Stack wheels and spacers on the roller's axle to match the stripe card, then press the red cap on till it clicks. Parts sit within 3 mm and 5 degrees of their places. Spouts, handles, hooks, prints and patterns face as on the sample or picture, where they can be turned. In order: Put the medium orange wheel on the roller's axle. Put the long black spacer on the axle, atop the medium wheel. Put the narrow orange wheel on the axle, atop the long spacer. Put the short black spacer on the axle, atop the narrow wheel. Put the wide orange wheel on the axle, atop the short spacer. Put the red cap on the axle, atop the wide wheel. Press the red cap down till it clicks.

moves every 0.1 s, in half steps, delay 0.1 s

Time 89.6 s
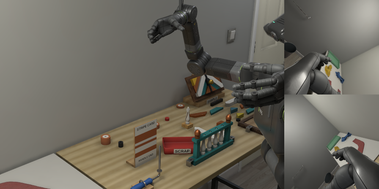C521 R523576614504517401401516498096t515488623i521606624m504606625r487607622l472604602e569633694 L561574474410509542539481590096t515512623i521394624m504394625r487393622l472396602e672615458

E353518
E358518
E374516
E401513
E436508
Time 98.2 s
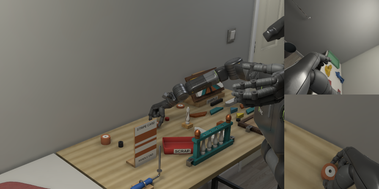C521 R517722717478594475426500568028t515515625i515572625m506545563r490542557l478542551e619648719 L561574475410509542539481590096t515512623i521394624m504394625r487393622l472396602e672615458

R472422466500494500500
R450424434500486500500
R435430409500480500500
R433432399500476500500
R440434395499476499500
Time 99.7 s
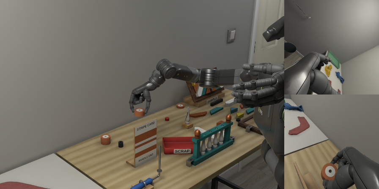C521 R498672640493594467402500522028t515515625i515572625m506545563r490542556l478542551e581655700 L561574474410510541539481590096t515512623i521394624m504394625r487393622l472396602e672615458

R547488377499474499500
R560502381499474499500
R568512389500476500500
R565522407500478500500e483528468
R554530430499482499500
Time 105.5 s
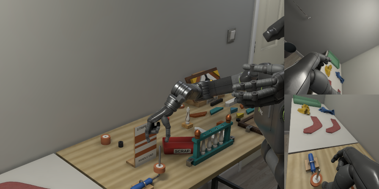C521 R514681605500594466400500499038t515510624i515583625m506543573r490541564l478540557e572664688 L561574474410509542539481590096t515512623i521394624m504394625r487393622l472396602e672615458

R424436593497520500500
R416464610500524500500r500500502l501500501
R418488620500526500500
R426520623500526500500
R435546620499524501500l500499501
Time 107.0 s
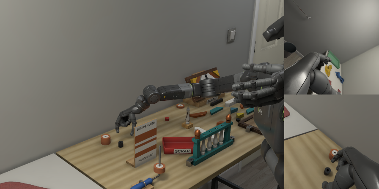C521 R479710665487593467408501539038t515510624i515583625m506544574r490541566l479539560e583666697 L561574475410510542539481590096t515512623i521394624m504394625r487393622l472396602e672615458

R499500501
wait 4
R500498497
hold
hold
hold
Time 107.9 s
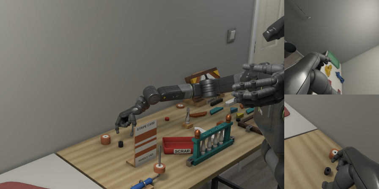C521 R479710665486593467408500539038t515510624i515583625m506544574r490541566l479539560e583667697 L561574475410509542539481590096t515512623i521394624m504394625r487393622l472396602e672615458

R494508503t500503500i500497500
R486518506t500505500i500495500
R476530508t500505500i500495500
R472540509499500501500t500504500i501495500
R478546506t500504500i501495500
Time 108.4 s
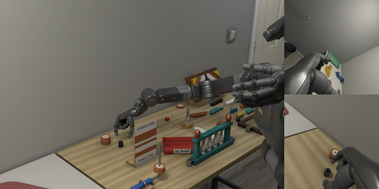C521 R476716666486593467408500539031t515515624i515577625m506544574r490541566l479539560e581668694 L561574475410509542539481590096t515512623i521394624m504394625r487393622l472396602e672615458

R487546505i500495500
R494538503t500504500i500496500
R499528501t500504500i500496500
R500516500t500504500i500496500
Rt500504500i500496500
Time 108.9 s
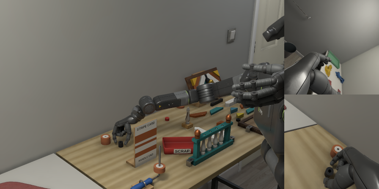C521 R474724667486593467408500539022t515521624i515571625m506543574r490541566l479539560e580671691 L561574475410510542539481590096t515512623i521394624m504394625r487393622l472396602e672615458

Rt500504500i500496500
Rt500504500i500495500
Rt500504500i500495500
Rt500504500i500495500
Rt500504500i500495500
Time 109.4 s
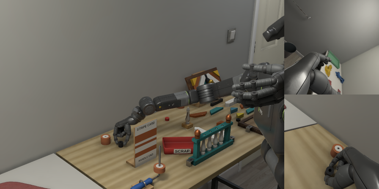C521 R474725667486593467408500539013t515526624i516564625m506544574r490541566l479539560e580671691 L561574475410510542539481590096t515512623i521394624m504394625r487393622l472396602e672615458

Rt500504500i500495500
Rt500501499i500498499
Rt500507498i501493497m500500499r500500498l500501499
Rt501513497i502488496m500500497r500500497l501500497
R499492501t501515496i502487496r500500497l501500497
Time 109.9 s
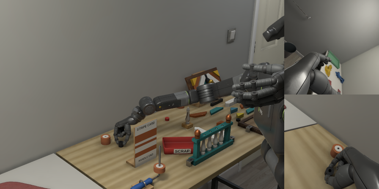C521 R474725667486593467408500539010t515528624i516561625m506544573r490541565l478539559e580671691 L561574475410509542539481590096t515512623i521394624m504394625r487393622l472396602e672615458

R500482500m500500497r500500497l501501497
R500460497i502487496m500500497r500500497l501501497
R501438493m500500497r500500497
R505414477500496500500m500500497r500500497l500500498
R512400451500492500500
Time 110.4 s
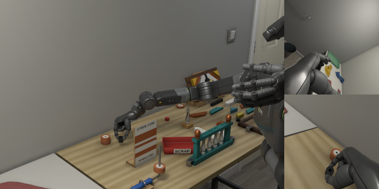C521 R474715666486593467408500539008t515529624i515561625m507544568r490540561l479540555e580669693 L561574475410510542539481590096t515512623i521394624m504394625r487393622l472396602e672615458

R519394430500490500500i502486495m500500497r500501497l500500498
R523392420500490500500
R527392418501488499500m500500497r500501498l500501498e480476495
R530394418500488497500
R533398415499486499500
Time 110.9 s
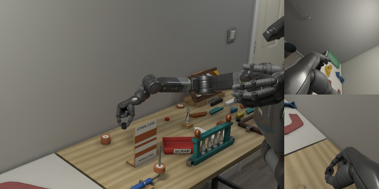C521 R480689648488593466405499531009t515529624i515561625m507544564r490541557l479541552e577661695 L561574474410509542539481590096t515512623i521394624m504394625r487393622l472396602e672615458

R539408411499484499500m500501499r499501499l500501499
R549428401499482499500
R559450393499480499500
R568474389500480500500
R575494390500480500500
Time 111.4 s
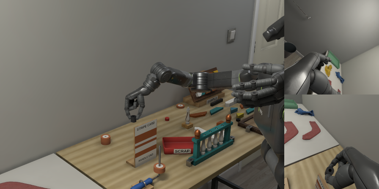C521 R494670620494593464401500515009t515529624i515561625m507545563r490542556l478542551e570656689 L561574474410509542539481590096t515512623i521394624m504394625r487393622l472396602e672615458

R581512395499480499500e485524467
R584524404499478499500
R579530415499480499500
R564534437499484499500
R544534459499488499500
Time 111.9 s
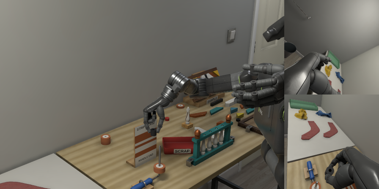C521 R513675598500593464400500500009t515529624i515561625m507545563r490542556l478542551e567661683 L561574474410509542539481590096t515512623i521394624m504394625r487393622l472396602e672615458

R523532481
R507522496
R499512501
R497504503
hold
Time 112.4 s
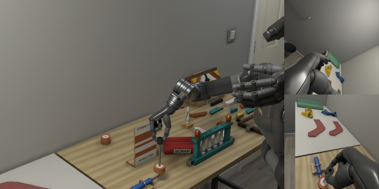C521 R517680594502593463400500496009t515529624i515561625m507545563r490542556l478542551e568665682 L561574474410510542539481590096t515512623i521394624m504394625r487393622l472396602e672615458

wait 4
R497498506
hold
hold
hold
R499508501
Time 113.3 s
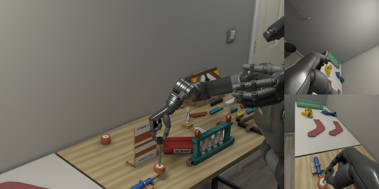C521 R517680595502593463400500496009t515529624i515561625m507545563r490542556l478542551e569665682 L561574474410509542539481590096t515512623i521394624m504394625r487393622l472396602e672615458

R500514500501500499500
R501516501
R500514503
R500518503
R499526501
